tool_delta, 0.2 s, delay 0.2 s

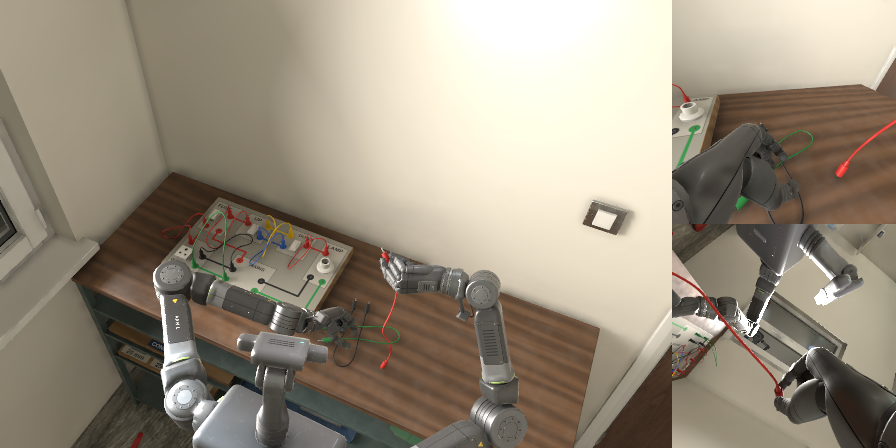R 137 1097 901, -55 9 83, -84 0 -55, 0, tips 12 36 124, 17 58 126, 6 45 63, -10 43 56, -22 42 51. L 63 1466 928, 58 76 -29, -45 0 -89, 18, tips 15 -24 124, 15 -69 125, 6 -43 75, -10 -41 66, -21 -39 59. Base. Camera 2364, 1 74 68, 100 -2 0

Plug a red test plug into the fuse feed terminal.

R500501501500500500499t502514495i502486495m500500500r500500500l500500500 L517502521492489500505t500503500i500496500m500500500r500500500l500500500 B500500500
